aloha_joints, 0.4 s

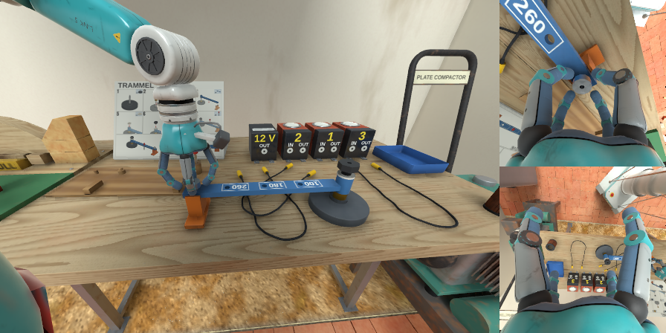R joints 96 66 -53 96 111 -116 -31, 421 -268 415, 0 0 -100, 0 100 0, 126, tips 0 -73 123, 72 0 123, 0 72 123, -72 0 123. L joints 78 82 -98 134 -101 64 -59, 314 319 87, 0 0 -100, -62 -78 0, 39, tips 0 26 123, 26 0 123, 0 -26 123, -26 0 123. Torso joints 505. Base. Head 36 28. Camera 150 54 277, 71 52 -47, 59 -81 0
[1.363, 1.438, -1.705, 2.346, -1.770, 1.122, -1.034, 0.31, 0.000, 0.026, 0.123, 0.026, 0.000, 0.123, 0.000, -0.026, 0.123, -0.026, 0.000, 0.123, 1.673, 1.145, -0.929, 1.674, 1.942, -2.018, -0.547, 1.00, 0.000, -0.073, 0.123, 0.072, 0.000, 0.123, 0.000, 0.072, 0.123, -0.072, 0.000, 0.123, 0.505, 0.000, 0.000, 0.000, 0.627, 0.488]

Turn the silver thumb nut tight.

[1.325, 1.434, -1.673, 2.346, -1.791, 1.130, -0.159, 0.31, 0.000, 0.026, 0.123, 0.026, 0.000, 0.123, 0.000, -0.026, 0.123, -0.027, 0.000, 0.123, 1.666, 1.148, -0.930, 1.681, 1.940, -2.012, -0.547, 1.00, 0.000, -0.073, 0.123, 0.072, 0.000, 0.123, 0.000, 0.072, 0.123, -0.072, 0.000, 0.123, 0.508, 0.000, 0.000, 0.000, 0.627, 0.488]
